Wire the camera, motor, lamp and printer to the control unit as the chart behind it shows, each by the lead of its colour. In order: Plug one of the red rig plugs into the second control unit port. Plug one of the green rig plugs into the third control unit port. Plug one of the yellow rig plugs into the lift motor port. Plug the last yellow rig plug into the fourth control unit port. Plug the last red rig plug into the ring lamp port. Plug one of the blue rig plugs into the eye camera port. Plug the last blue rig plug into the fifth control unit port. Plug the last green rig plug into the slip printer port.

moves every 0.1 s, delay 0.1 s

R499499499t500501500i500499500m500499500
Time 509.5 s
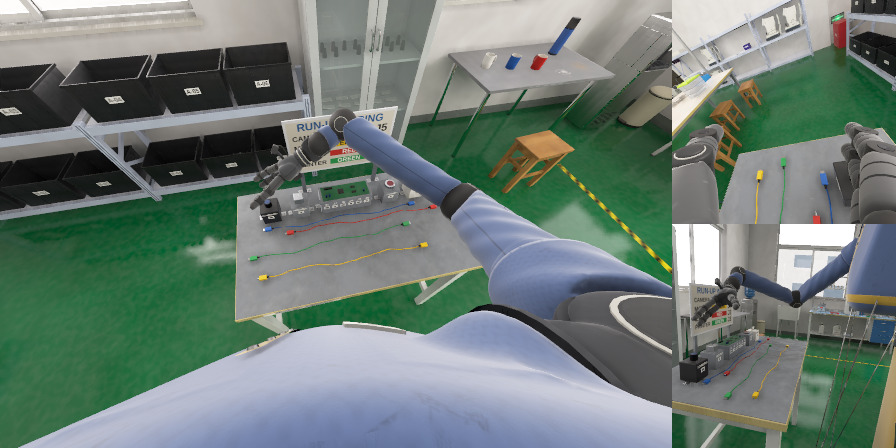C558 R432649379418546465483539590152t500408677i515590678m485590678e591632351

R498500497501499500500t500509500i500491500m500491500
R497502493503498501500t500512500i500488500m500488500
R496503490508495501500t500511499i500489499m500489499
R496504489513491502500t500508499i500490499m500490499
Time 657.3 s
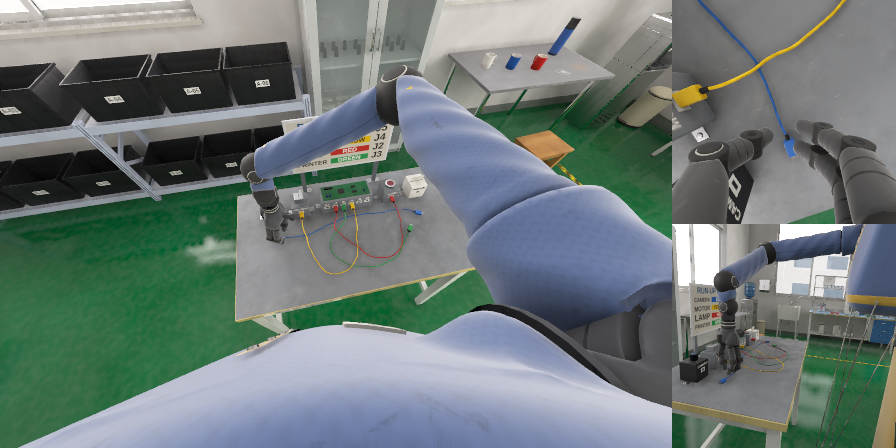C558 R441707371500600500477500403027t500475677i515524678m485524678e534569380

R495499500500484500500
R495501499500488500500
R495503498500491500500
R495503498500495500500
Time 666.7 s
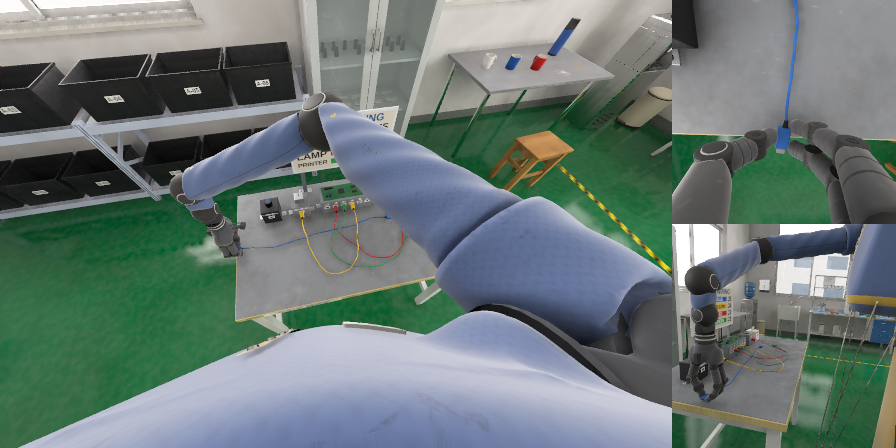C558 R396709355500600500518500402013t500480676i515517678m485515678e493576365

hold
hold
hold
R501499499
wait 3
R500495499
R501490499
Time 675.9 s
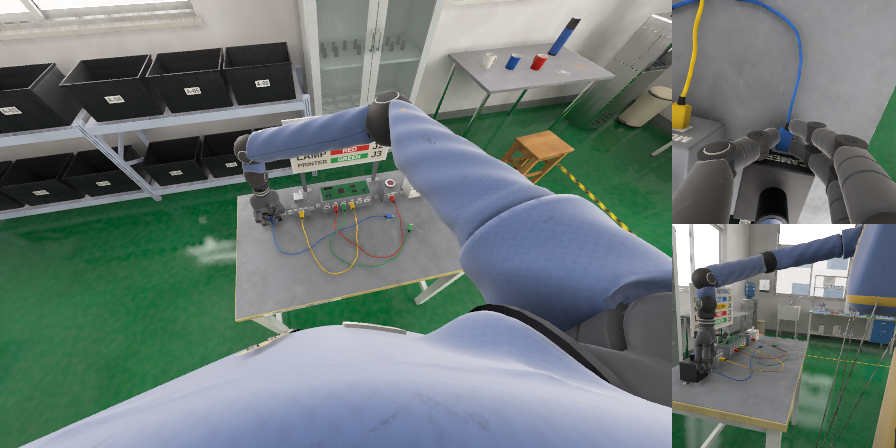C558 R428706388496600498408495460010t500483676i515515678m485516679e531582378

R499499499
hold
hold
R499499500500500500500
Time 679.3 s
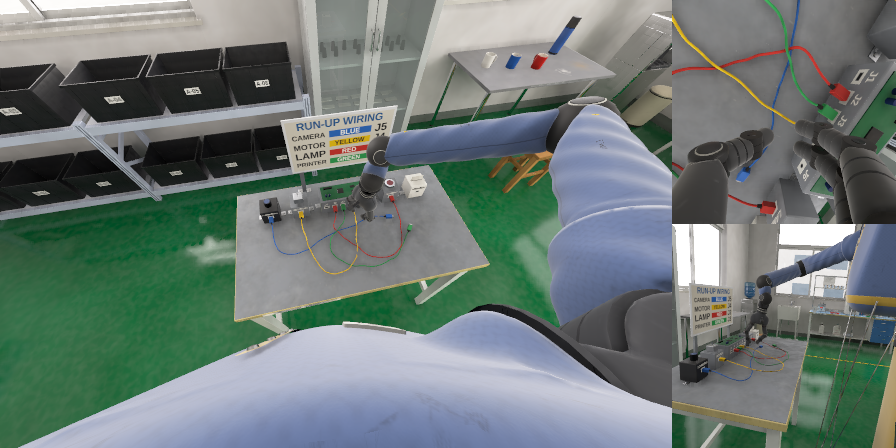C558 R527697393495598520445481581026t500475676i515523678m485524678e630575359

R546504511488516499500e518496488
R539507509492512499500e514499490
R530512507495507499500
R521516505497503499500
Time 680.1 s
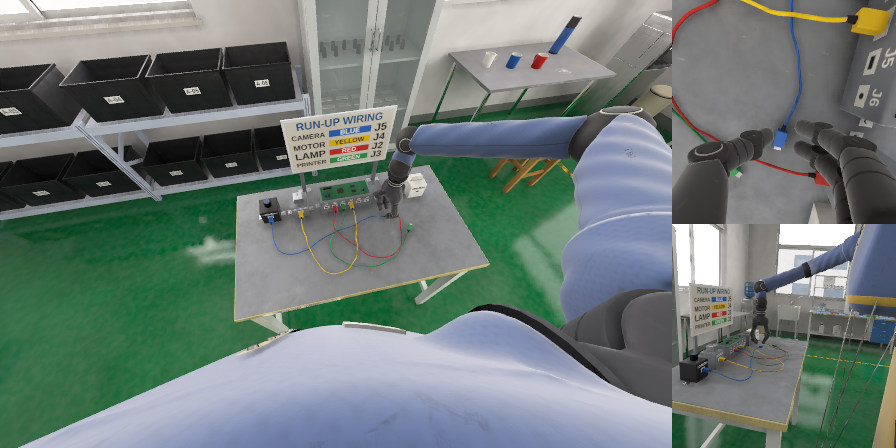C558 R556707399500600499470501595026t500475676i515523678m485524678e640576351

R501501499
hold
R499499499
hold
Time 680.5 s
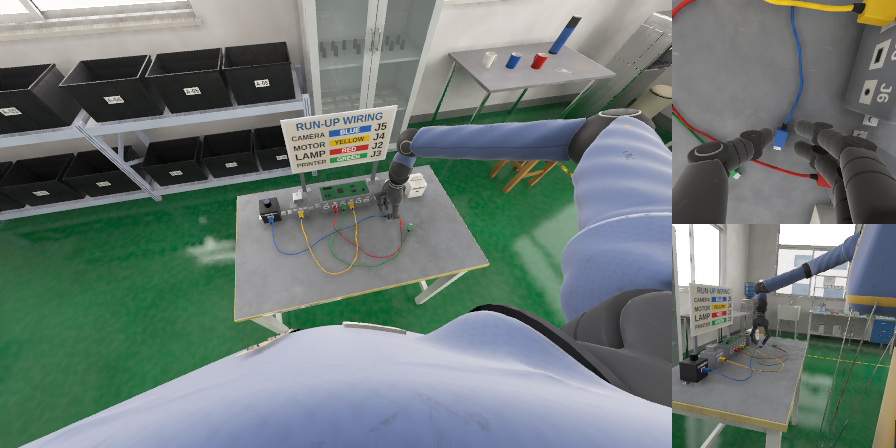C558 R556708399500600500470500595026t500475676i515523678m485524678e640577351

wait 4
R499498498
hold
R499498499
hold
hold
R501501499500501500500
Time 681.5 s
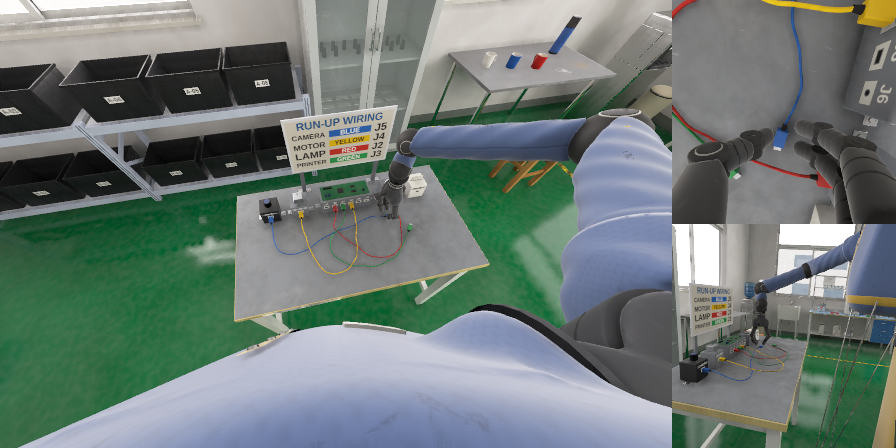C558 R556708399500600500470500595026t500475676i515523678m485524678e640577351

R503505499
R504508499500502500500
R504510499
R504509500501501500500
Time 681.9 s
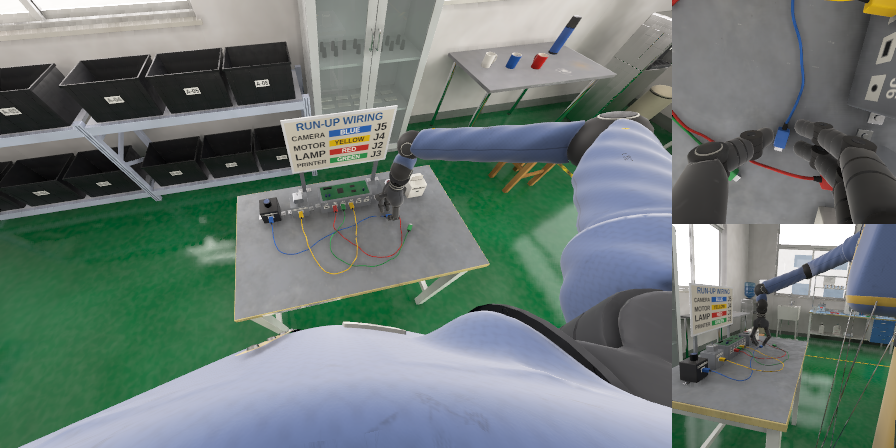C558 R558711399500600500472500596026t500475676i515523678m485524678e641578350

R503507500
R501504499
R500502498
Rt500503500i500497500m500497500
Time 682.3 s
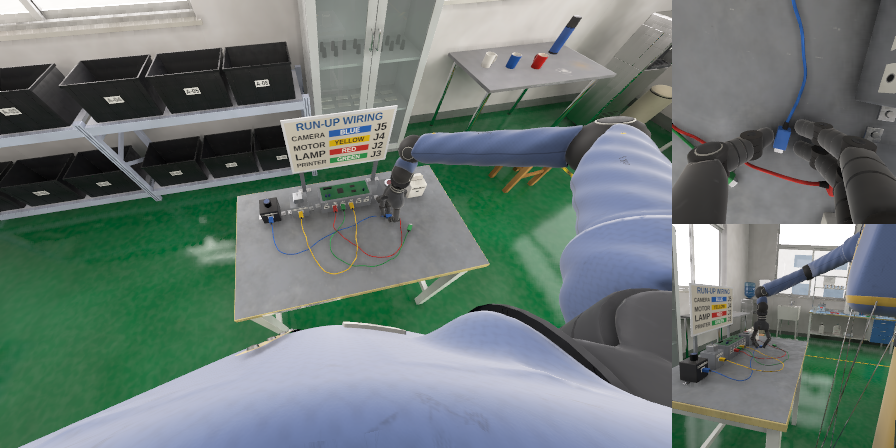C558 R559714400500600500473500596026t500475676i515523678m485524678e641580349

Rt500504500i500496500m500496500
hold
Rt500504500i500496500m500496500
Rt500504500i500496500m500496500
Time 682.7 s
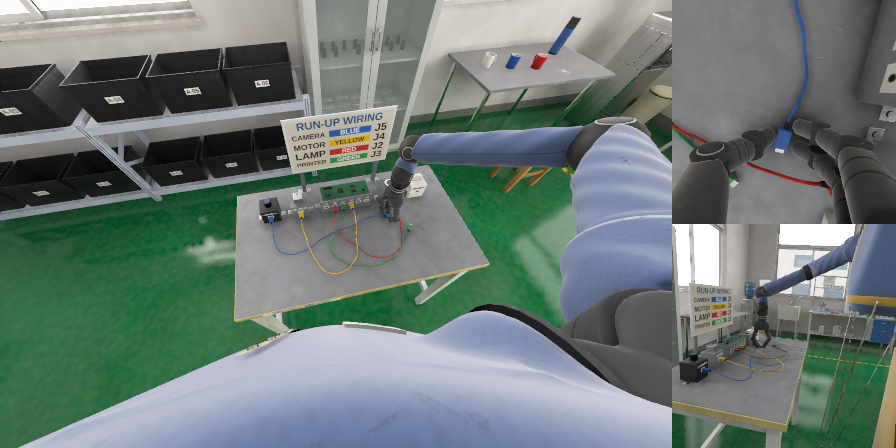C558 R560714400500600500473500596021t500477676i515520678m485521678e641580350

Rt500504500i500496500
Rt500505500i500496500m500496500
Rt500501500i500501500m500496500
Rt500499500i500501500
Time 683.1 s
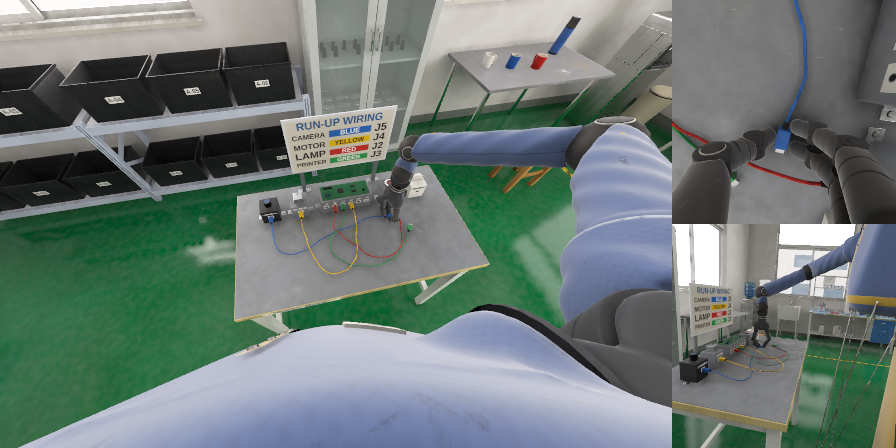C558 R560714400500600500473500596016t500479677i515517678m485517678e641580350

Rm500499501
Rt500506498i500496499m500499499
Rt500511497i500493498m500496498
Rt500514495i500491497m500493497
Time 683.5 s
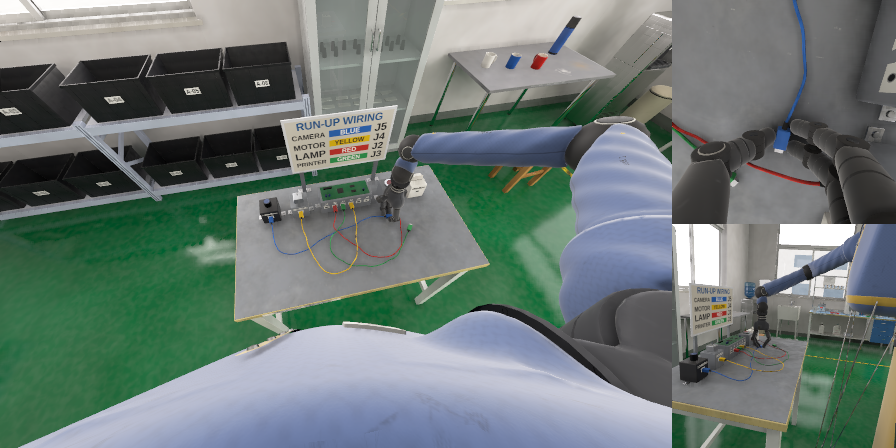C558 R560714400500600500473500596016t500478677i515517678m485515678e641580350

hold
hold
hold
hold
hold
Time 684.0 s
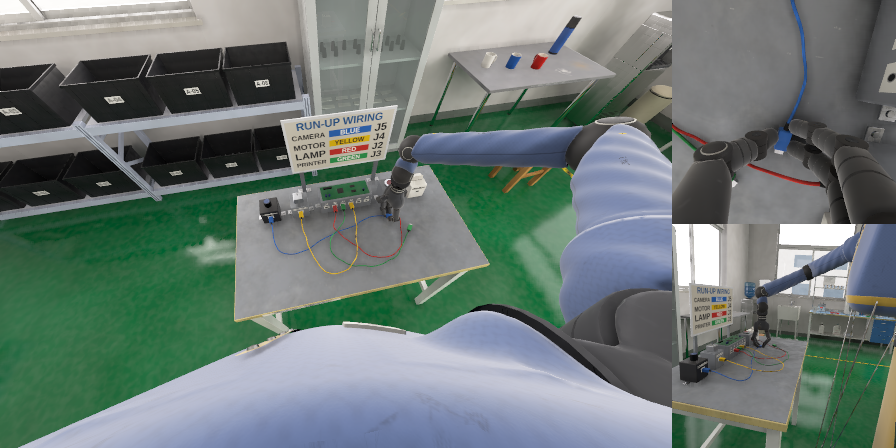C558 R559714400500600500473500596011t500482676i515516677m485515677e641580349

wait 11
R500497499t500509497i500493498m500494498e499498501
R500492499t500508497i500494498m500495498e501493501
R498483498501497500500t500506499i500495499m500496499
R498476498502493500500t500504499i500496499m500497499
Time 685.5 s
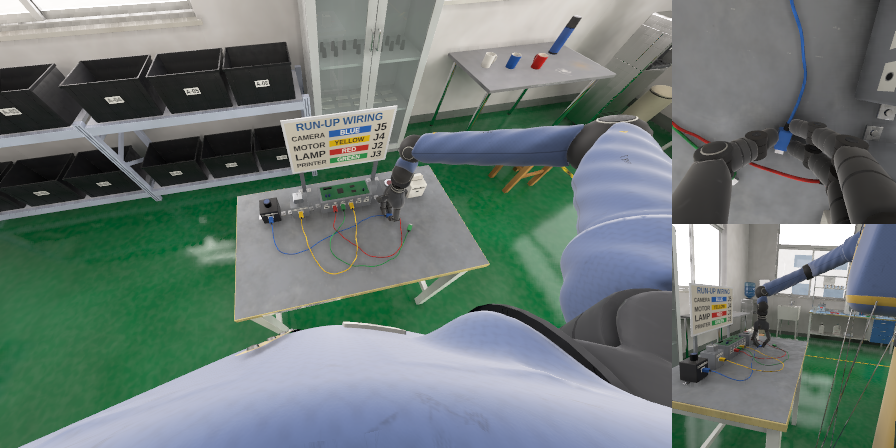C558 R560714400500600500473500596011t500482676i515516678m485515677e642579349

R496476498505486500500
R494480496507480499500
R491483496508477498500
R487485496508474497500t500506498e503490500
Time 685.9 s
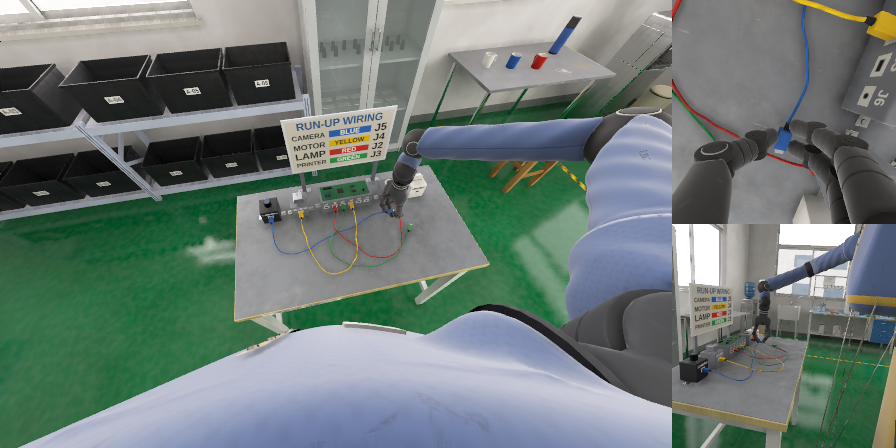C558 R558704399500600507454493588012t500481676i515516678m485515678e645573348

R483489494508473496500i500495498m500495498e499492503
R481492494507473496500e496496504
R479495494505473496500e493498506
R479497493503473495500e489499509
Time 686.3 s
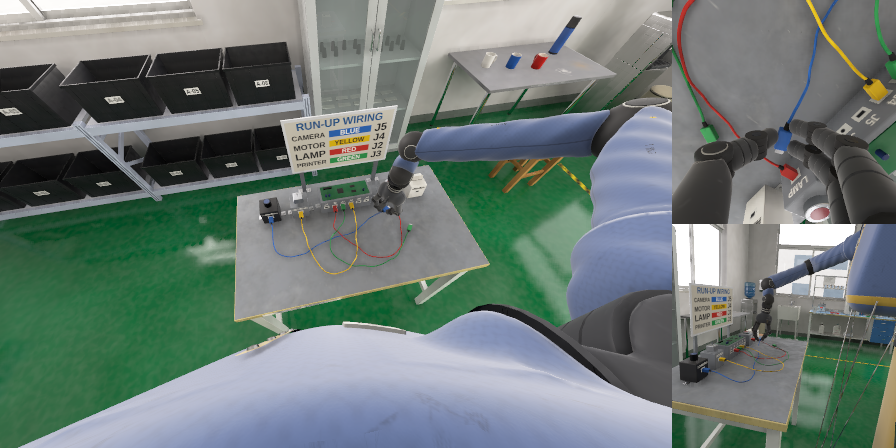C558 R552699397500598519422488561012t500481676i515516678m485515678e645570349

R479498494501473495500e488499510
R479498494499473496500e488497510
R479499494496473497500e486496511
R479499495494473497500e483496513
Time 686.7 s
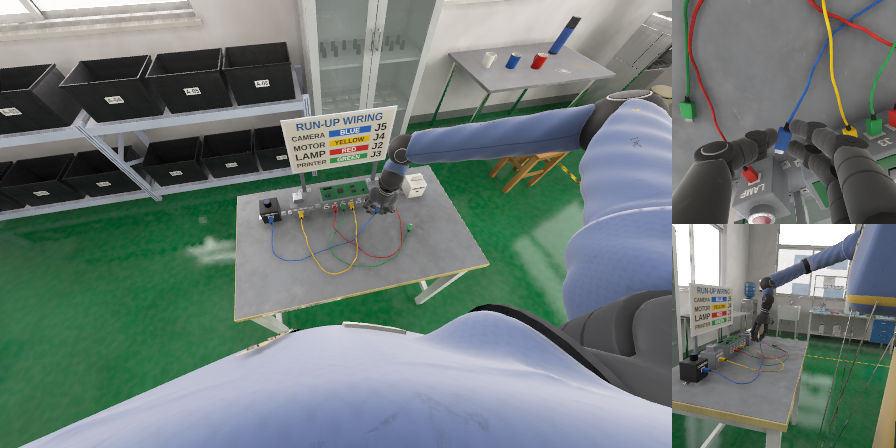C558 R542699395498598520403493523012t500481676i515516678m485515678e639569354

R480499497493473498500e484497512
R482500498493475500500e485498510
R484502500493477501500
R486505503493480501500
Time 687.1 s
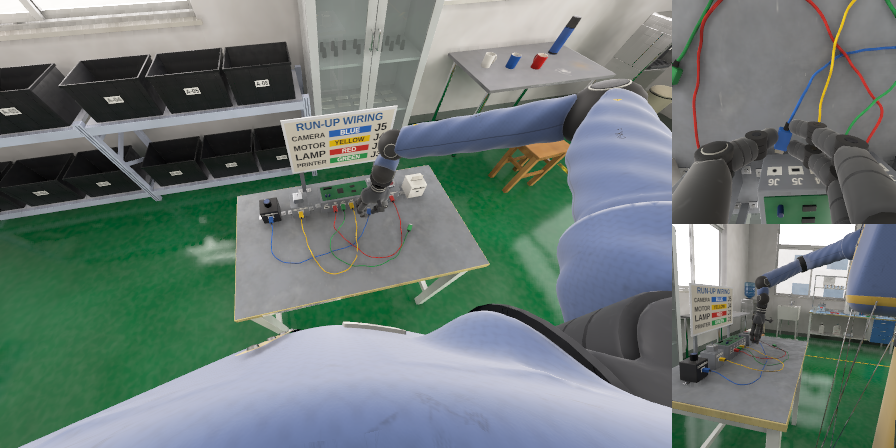C558 R534700394495599509402496482012t500481676i515516678m485515678e631567359

R490508509495484502500
R493510514496488502500
R495508515498493501500
R496504514t500505498m500496499
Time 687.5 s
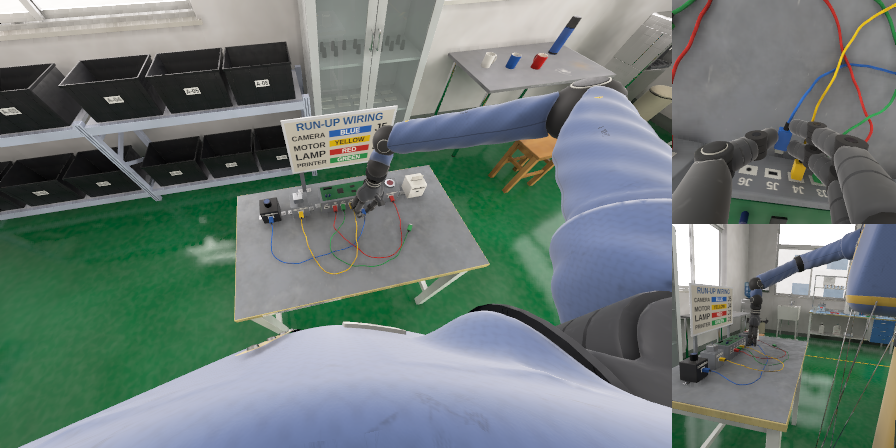C558 R529704397491600499410492458012t500481676i515516678m485515678e625568363

R497501510t500504499i500496499m500497499
R497499506
R498498504
R499498503
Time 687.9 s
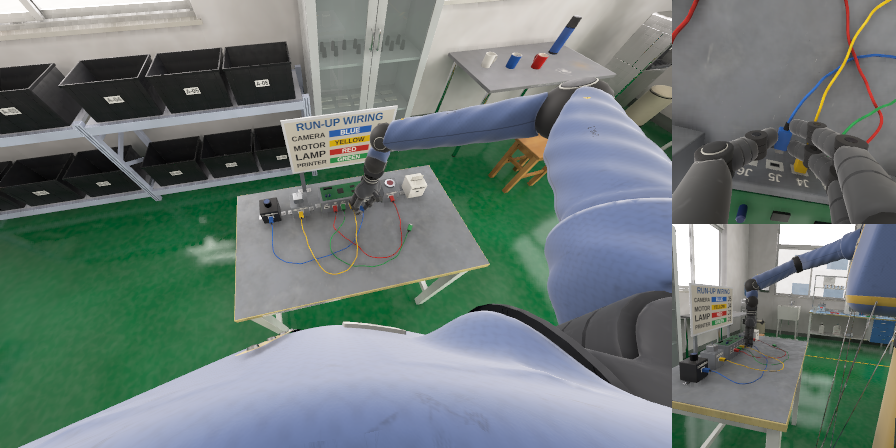C558 R528705402491600498411491456012t500481676i515516678m485515678e622569364

R499499502
hold
hold
hold
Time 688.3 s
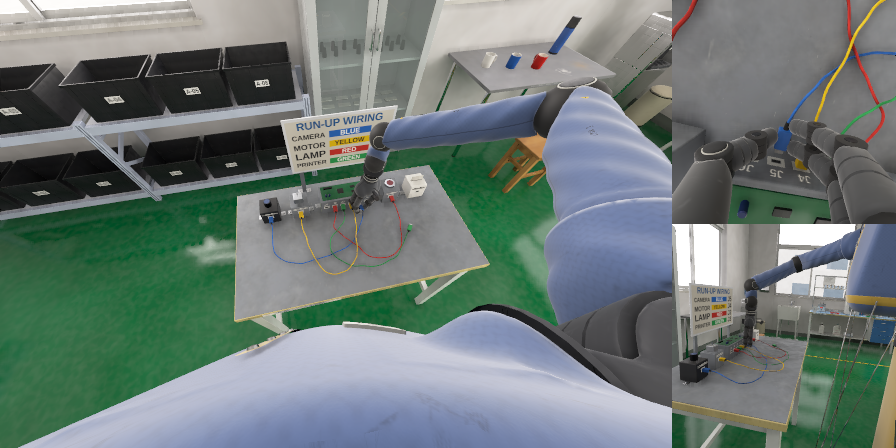C558 R528705404491600498411491456012t500481677i515516678m485515677e622569365

hold
R498498501501501499500
R497498502501502499500
R496498502502503499500e495498503
R497498503502503499500
R497498503t500506497m500497499
